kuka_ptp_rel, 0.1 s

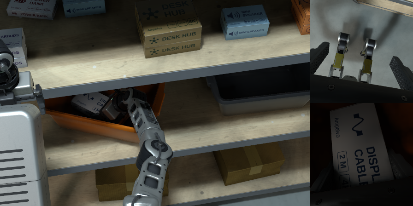R joints 61 20 -65 30 105 -46 116, 669 -185 31, 45 52 -72, 75 -66 -1, 82. L joints 142 12 -106 81 -40 96 -116, 374 13 472, 0 0 -100, 0 -100 0, 110. Torso joints 178. Camera -384 -195 1495, 58 -10 -81, -17 -99 0

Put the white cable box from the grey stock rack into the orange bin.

R: PTP_REL {A1 0.01, A2 -0.31, A3 0.20, A4 -0.70, A5 0.16, A6 -0.10, A7 -0.58}
R: GRIP(79.9)
